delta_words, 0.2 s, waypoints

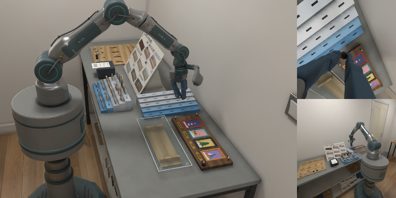R 209 854 1435, 14 98 -10, 82 -17 -55, 17. Base. Camera 974, 2 52 85, 100 -3 0

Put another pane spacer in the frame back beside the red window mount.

R right 49 down 24 near 32 tipnear 1 cw 8 tipright 1 close 4 B500500500
